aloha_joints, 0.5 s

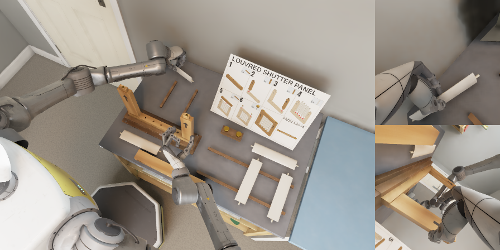R joints 25 68 -65 119 -102 -24 66, 509 -140 175, 98 22 0, -22 98 0, 64, tips 12 11 134, 25 91 136, 7 91 135, -11 44 71. L joints 53 23 -48 61 29 -54 41, 839 154 43, 5 -1 -100, -99 10 -5, 10, tips 14 -22 134, 22 -47 127, 5 -49 123, -11 -43 71. Torso joints 737. Base. Camera 235 -406 1100, 31 27 -91, 62 -78 -2
[0.924, 0.406, -0.845, 1.059, 0.508, -0.944, 0.710, 0.10, 0.014, -0.022, 0.134, 0.022, -0.047, 0.127, 0.005, -0.049, 0.123, -0.011, -0.043, 0.071, 0.435, 1.185, -1.126, 2.080, -1.782, -0.420, 1.150, 0.62, 0.012, 0.011, 0.134, 0.025, 0.091, 0.136, 0.007, 0.091, 0.135, -0.011, 0.044, 0.071, 0.737, 0.000, 0.000, 0.000]

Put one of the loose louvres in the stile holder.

[0.924, 0.407, -0.845, 1.061, 0.509, -0.945, 0.710, 0.13, 0.016, -0.033, 0.134, 0.026, -0.061, 0.135, 0.007, -0.062, 0.135, -0.011, -0.043, 0.071, 0.352, 1.205, -1.092, 2.107, -1.697, -0.440, 1.040, 0.50, 0.013, 0.018, 0.134, 0.025, 0.084, 0.136, 0.007, 0.084, 0.135, -0.011, 0.044, 0.071, 0.736, 0.000, 0.000, 0.000]
